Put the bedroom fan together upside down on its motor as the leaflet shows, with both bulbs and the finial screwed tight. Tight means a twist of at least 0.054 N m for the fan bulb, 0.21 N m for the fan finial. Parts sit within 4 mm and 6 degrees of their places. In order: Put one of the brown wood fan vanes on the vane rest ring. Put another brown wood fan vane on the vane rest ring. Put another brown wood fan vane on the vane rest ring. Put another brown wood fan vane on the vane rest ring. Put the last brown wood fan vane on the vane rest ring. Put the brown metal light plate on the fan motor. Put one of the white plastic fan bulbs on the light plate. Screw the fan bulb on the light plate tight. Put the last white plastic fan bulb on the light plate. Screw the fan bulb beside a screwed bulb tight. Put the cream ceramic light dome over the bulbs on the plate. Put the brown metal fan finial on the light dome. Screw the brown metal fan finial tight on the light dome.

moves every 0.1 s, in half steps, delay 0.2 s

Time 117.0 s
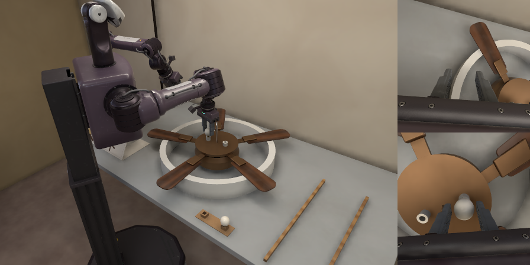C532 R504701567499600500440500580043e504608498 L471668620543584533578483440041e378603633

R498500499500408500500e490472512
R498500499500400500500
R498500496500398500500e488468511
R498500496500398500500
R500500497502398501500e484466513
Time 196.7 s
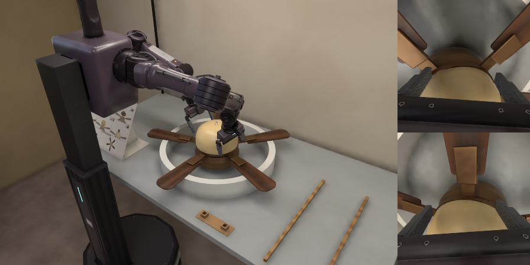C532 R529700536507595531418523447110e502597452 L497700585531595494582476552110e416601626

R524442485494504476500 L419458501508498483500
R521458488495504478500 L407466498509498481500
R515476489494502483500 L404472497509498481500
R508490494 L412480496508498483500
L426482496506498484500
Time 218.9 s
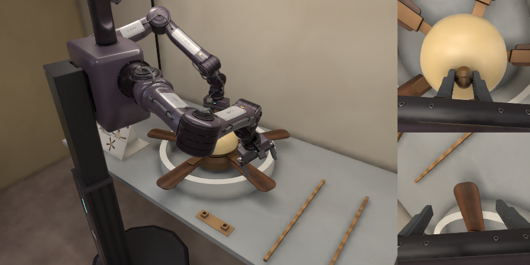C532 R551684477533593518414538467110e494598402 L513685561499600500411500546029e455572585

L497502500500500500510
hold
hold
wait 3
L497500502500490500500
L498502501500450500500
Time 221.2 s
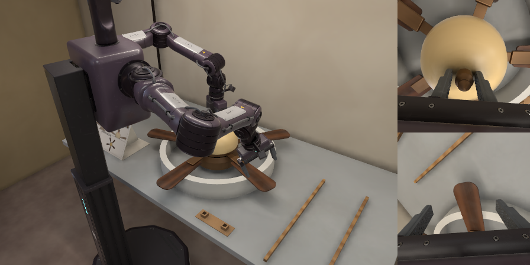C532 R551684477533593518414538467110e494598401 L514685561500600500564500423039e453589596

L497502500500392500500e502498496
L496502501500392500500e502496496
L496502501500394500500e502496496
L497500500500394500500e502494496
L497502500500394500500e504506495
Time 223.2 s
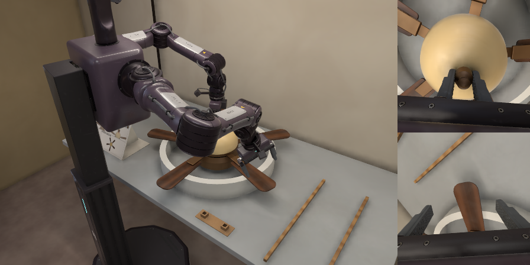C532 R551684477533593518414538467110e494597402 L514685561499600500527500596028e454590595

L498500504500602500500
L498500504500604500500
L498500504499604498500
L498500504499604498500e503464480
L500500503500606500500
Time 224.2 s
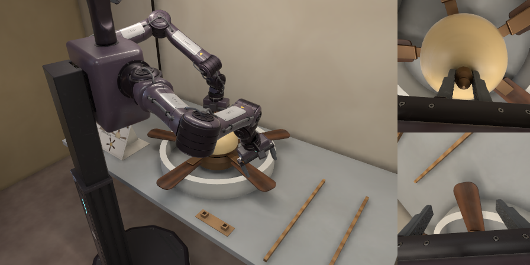C532 R551684477533593518414538467110e495598402 L513685560500600500582500442028e455577589

L502500503500606497500e502496493
L502500503500604497500e502498496
L502500503499604498500e500500500
L502500503499606498500e500498497
L504500502499606498500e500502500
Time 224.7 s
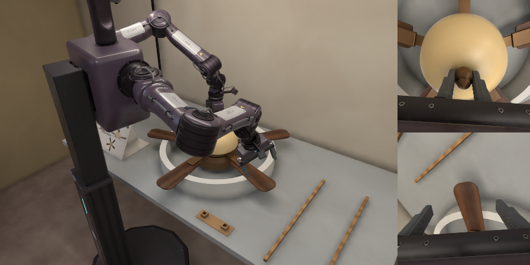C532 R551684477533593518414538467110e495598402 L513685561499600500496500400028e455577589

L503500500499604498500e502502499
L503500500499604498500e500500500
L503500500497606500500e500498497
L502500499497606500500e500498497
L500500500500604500500e502500496
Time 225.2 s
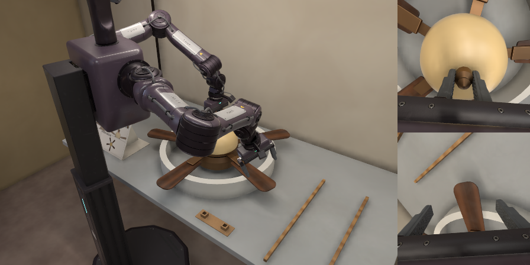C532 R551684477533593518414538466110e495598402 L513685561500600500414500450028e455577589

L500500500500604500500e502500496
L500502500498606501500
L500502500498606501500
L500502500500596500500
L500500500500558500500
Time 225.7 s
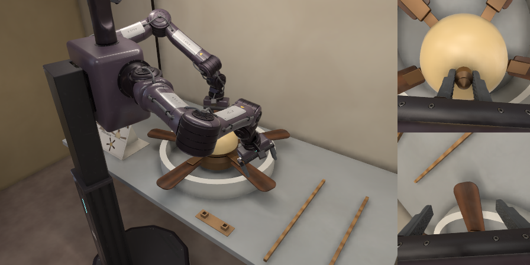C532 R551684477533593518414538467110e494598402 L513685561500600500411500545028e455574586

hold
hold
L498500501500500500511
hold
hold
hold
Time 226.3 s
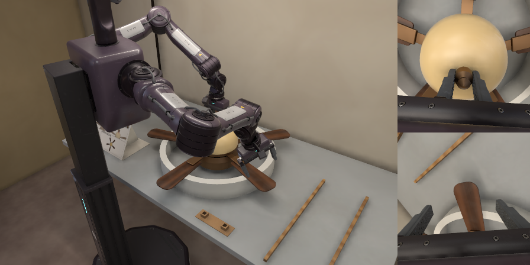C532 R551684477533593518414538467110e494598402 L513685561499600500425500566028e455572584

L497502500
L497502500500474500500
L496502501500430500500
L496500501500404500500
L496502501500398500500
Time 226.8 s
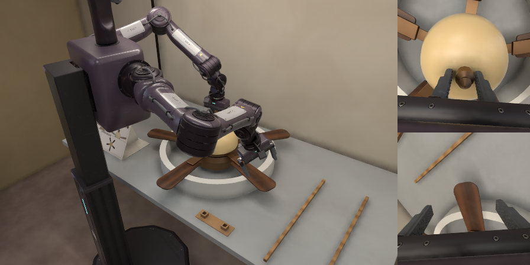C532 R551684477533593518414538467110e494598401 L514685561499600500411500545039e455574586

L497502500500396500500
L497502500500396500500
L497500500500398500500
L497500500502398499500
L496502501502398499500
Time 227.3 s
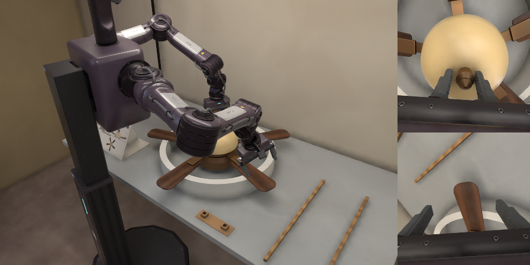C532 R551684477533593518414538467110e494598401 L514685561500600499413499450039e454583592

L496502501500398500500
L497502500500396500500
L497502500500396500500e502510499
L497500500500398500500
L497500500500398500500e502500496
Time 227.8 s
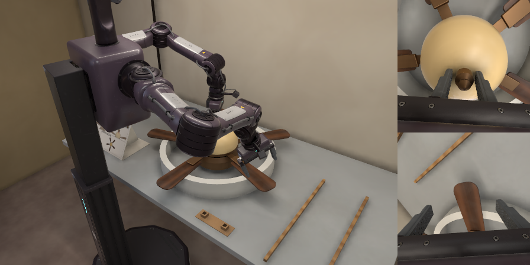C532 R551684477533593518414538467110e494598401 L514685561500600500495500400039e453590595

L496502501500396500500e502494496
L498500501500398500500e504498492
L497502500500398500500e502496496
L497502500500396500500e502498496
L496500501500396500500e502498496
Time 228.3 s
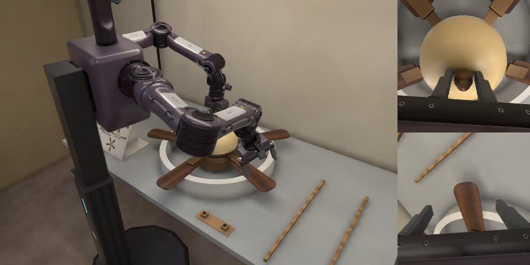C532 R551684477533593518414538467110e494598401 L514685561500600500581500441039e453590595

L496500501500396500500e504492492
L498500501500398500500
L497502500500398500500e504504495
L496502501500396500500e504496492
L497500500500396500500e502496496
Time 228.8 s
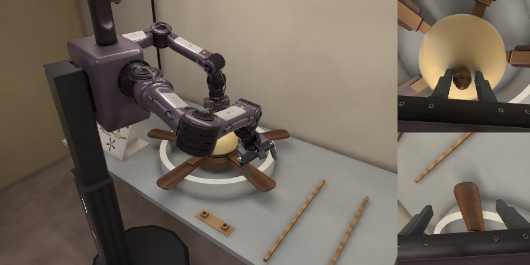C532 R551684477533593518414538467110e494597401 L514685561500600500594500535039e453590595

L496502501500398500500e502498496
L497500502500398500500e502498496
L497500500500424500500
L496502501500466500500
hold
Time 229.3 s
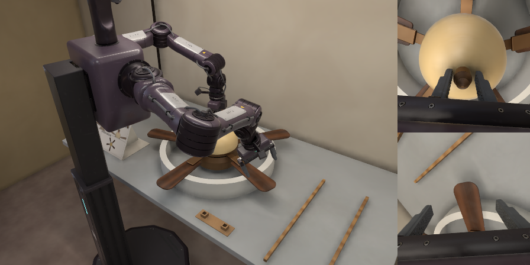C532 R551684477533593518414538467110e494598401 L514685561500600500529500596039e453590595

L497500500500500500461
L497500500
hold
hold
hold
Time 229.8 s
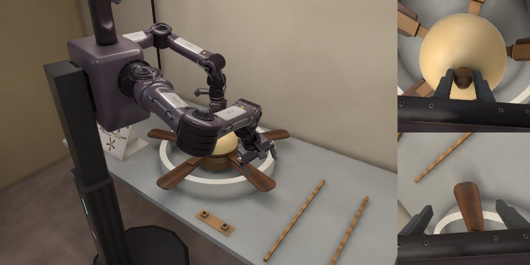C532 R551684477533593518414538467110e494598401 L514685561500600500526500597029e453591595

L497502502500528500500e504482489
L497502502500572500500
L498502504500598500500
L498502504500604500500
L498502504500604500500e504466482
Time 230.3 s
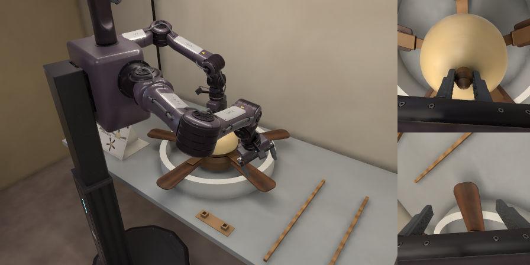C532 R551684477533593518414538467110e494598401 L514685560500600500566500575029e454586594

L498502504500604500500
L500502503500606500500
L500502503499606498500
L501502504499604498500
L501502504500604500500e502488489
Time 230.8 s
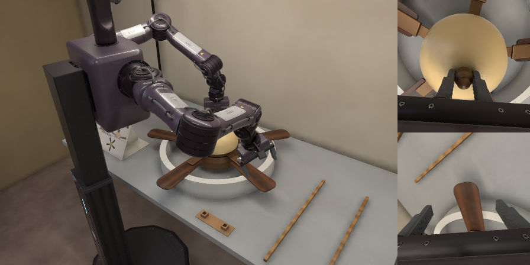C532 R551684477533593518414538467110e495598402 L513685560500600500599500486029e455578590

L501502504502606499500e501494494
L501502504499606498500e502498496
L502502503499604498500e500500500
L502502503500604497500e502502499
L502502503499606498500e500498497
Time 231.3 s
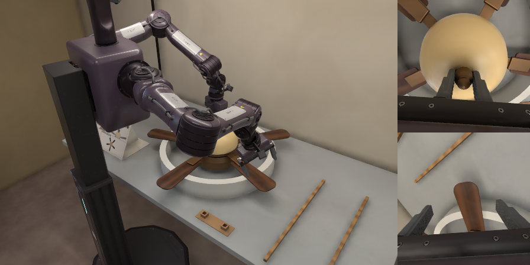C532 R551684477533593518414538467110e495598402 L513685561500600500542500409029e455577589

L502502503499606498500e502500496
L501502502499604498500e500500500
L501502502499604498500e501506502
L501502502499606498500e500502500
L501502502499606498500e502498496
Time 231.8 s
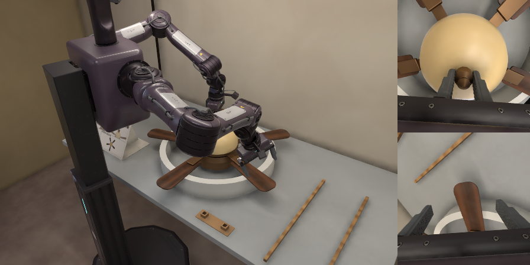C532 R551684477533593518414538467110e495598402 L513685561499600500446500416029e455577589

L503502500497606500500e502498496
L500502500497604500500e502500496
L500502500497604500500e500500497
L500502500500606500500e502498493
L500502500500606500500
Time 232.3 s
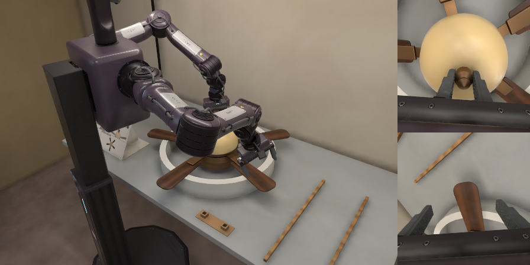C532 R551684477533593518414538466110e495598402 L513685561500600500400500499029e455577588

L500502500500604500500
L500502500500576500500
L498502501500534500500
hold
L498502501500502500500
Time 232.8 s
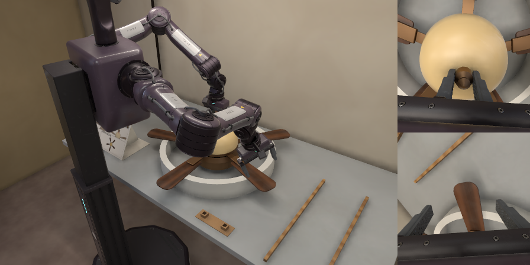C532 R551684477533593518414538467110e494598402 L513686561500600500426500567029e455572585

hold
L498502501500500500510
hold
hold
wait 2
L497502500
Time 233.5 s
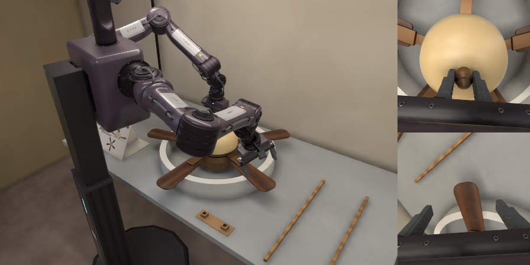C532 R551684477533593518414538467110e494598402 L514686561500600500426500568039e455572585

hold
L494500499500472500500
L496500501500430500500
L497502500500404500500
L498502501500398500500
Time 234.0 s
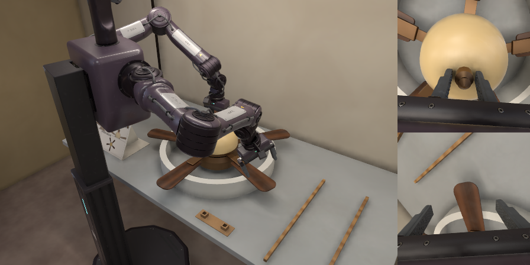C532 R551684477533593518414538467110e494598401 L514686561499600500412499547039e455574586

L497502500500396500500
L497500500500396500500
L496502501500396500500
L496502501502398499500
L497500500502398499500
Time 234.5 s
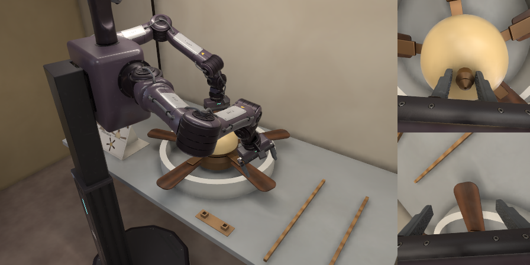C532 R551684477533593518414538467110e494598401 L514686561499600499413499451039e454583592

L497500500500396500500
L497502500500396500500
L497502502500398500500e500510503
L497502502500396500500e502500496
L497500500502396499500e502496496
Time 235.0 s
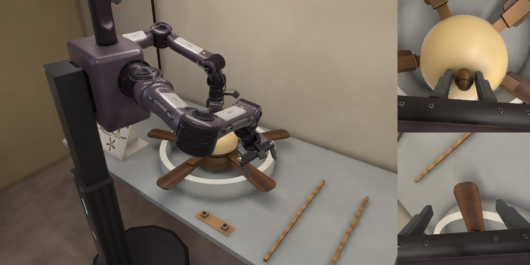C532 R551684477533593518414538467110e494598401 L514686561500600500494499400039e453590596

L496502498502396499500e504498492
L497500500500396500500e502500499
L497500500500398500500e502498499
L497502502500396500500e502494496
L497502500500396500500e504498492
